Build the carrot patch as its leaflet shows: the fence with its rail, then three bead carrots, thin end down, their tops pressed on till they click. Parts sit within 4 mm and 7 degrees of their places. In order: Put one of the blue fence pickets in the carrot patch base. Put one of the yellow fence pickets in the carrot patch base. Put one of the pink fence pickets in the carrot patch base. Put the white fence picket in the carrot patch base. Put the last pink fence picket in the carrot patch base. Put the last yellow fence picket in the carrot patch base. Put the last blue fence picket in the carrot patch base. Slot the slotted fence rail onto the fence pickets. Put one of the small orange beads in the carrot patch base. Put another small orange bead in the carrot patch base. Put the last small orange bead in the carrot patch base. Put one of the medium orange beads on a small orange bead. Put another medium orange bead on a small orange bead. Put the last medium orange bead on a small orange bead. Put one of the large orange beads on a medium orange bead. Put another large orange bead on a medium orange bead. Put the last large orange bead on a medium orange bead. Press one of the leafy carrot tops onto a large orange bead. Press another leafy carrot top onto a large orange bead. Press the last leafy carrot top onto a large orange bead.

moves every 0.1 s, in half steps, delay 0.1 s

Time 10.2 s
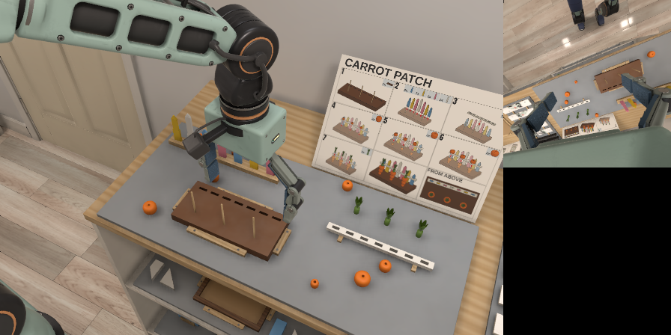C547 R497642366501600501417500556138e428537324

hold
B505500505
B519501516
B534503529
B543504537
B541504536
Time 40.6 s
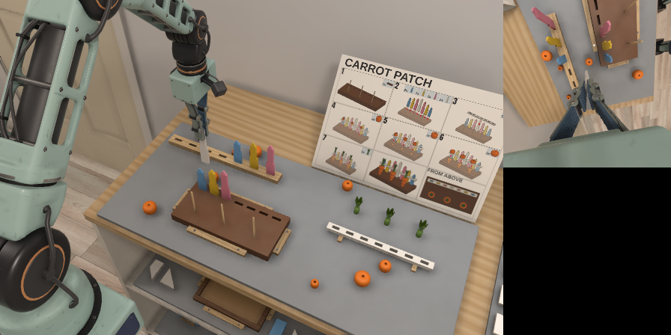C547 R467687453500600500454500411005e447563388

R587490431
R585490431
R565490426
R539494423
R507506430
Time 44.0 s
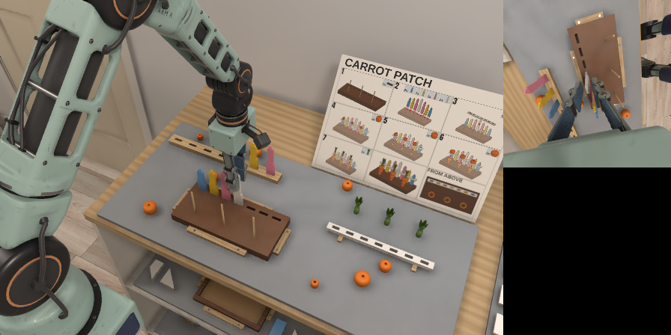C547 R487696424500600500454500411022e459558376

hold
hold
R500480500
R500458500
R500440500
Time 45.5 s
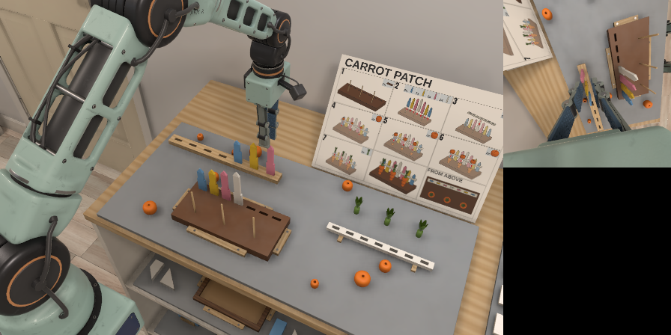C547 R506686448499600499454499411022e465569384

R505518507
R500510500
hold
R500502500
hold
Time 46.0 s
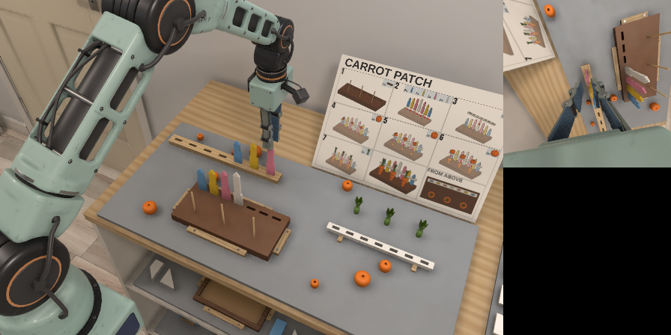C547 R507689450500600500454500411022e467574386

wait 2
R498522500
R498544502
R498550502
R500540500
R500524498
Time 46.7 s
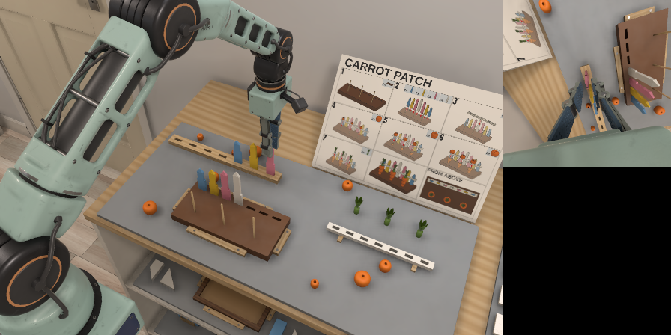C547 R506696450500600500454500411022e469577388

R500510500
hold
R500500500500500500478
hold
hold
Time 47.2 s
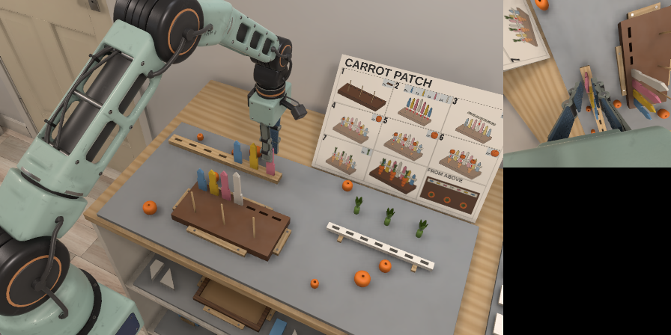C547 R506700450500600500454500411022e469579389

hold
hold
hold
hold
hold
R500482500
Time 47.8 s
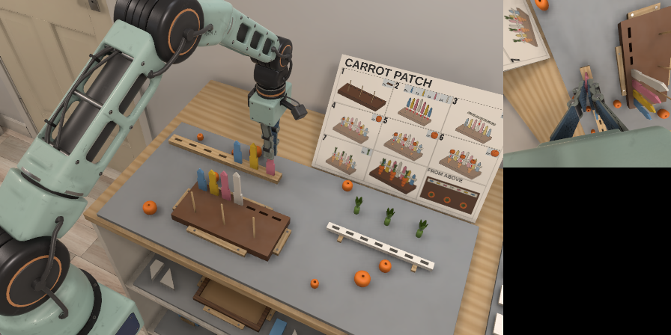C547 R507700450500600500454500411005e469579389

R499466496
R491460477
R481468457
R471474434
R465480419
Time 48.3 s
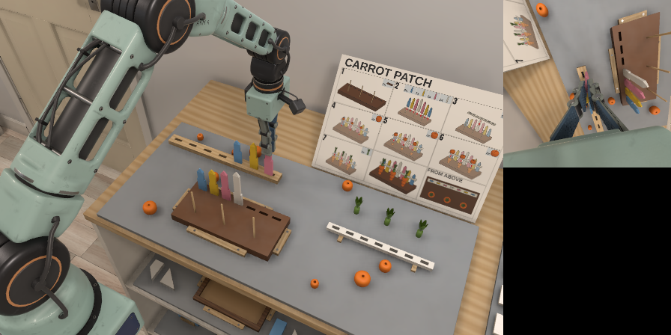C547 R505692445500600500453501411005e467571385

R462484414
R463488416
R470500430
R480510451e487484483
R491518476e496498499
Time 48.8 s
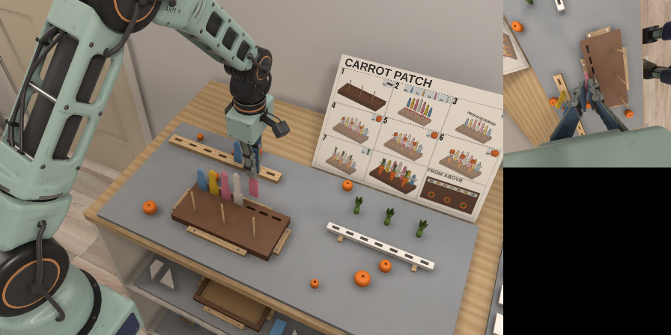C547 R496689423501600501453501411005e461557372

R495520493e505506507
R500514500e505506507
Re502502502
R500500500
hold
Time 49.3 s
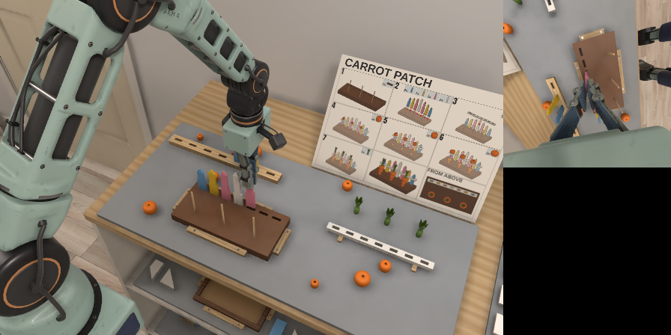C547 R494693420500600500453500411005e461557372

hold
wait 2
R500504500
R500508500
R500512500
R500514500
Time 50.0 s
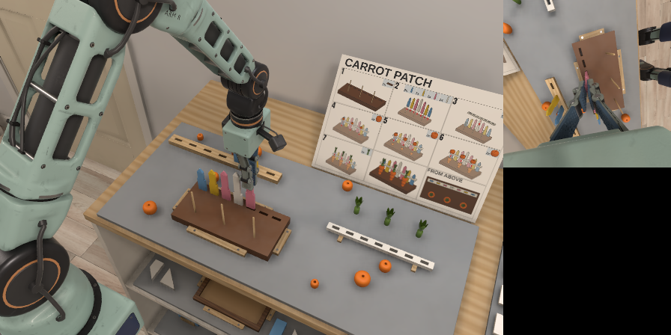C547 R494694420500600500453500412005e462558373

R500518500
R500520500
R500518500
R500512500
R500506500
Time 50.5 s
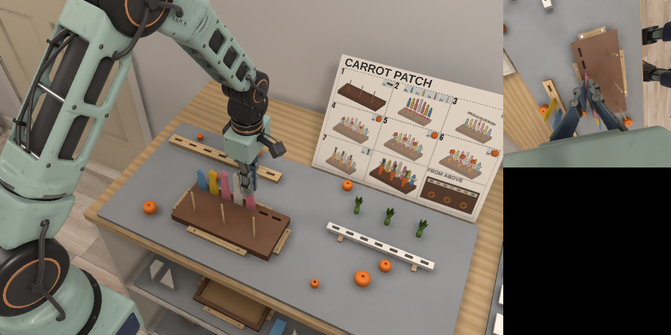C547 R494698420500600500453500412005e463560375

hold
hold
R500506500500500500516
hold
hold
hold
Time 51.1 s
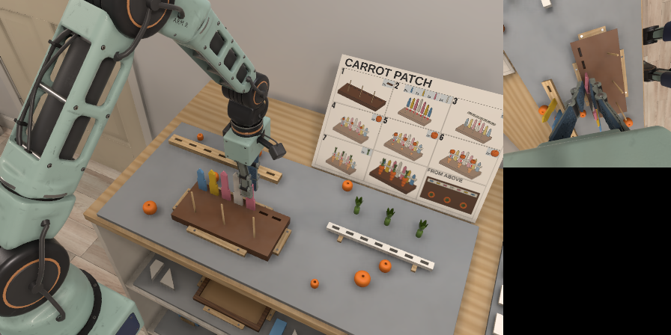C547 R494699420500600500453500412020e464561375

hold
hold
hold
hold
R500478500
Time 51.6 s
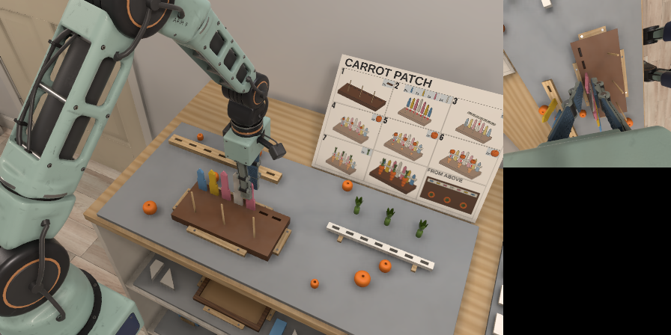C547 R494699420500600500453500412022e464561375

R500454500
R500434502
R502426509
R503444533
R504472558
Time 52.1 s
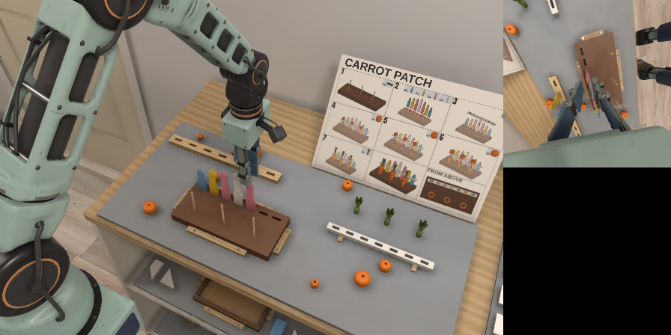C547 R495686421500600500453500412022e459554370

R505500581
R506514593
R505518597
R506520595
R505526579
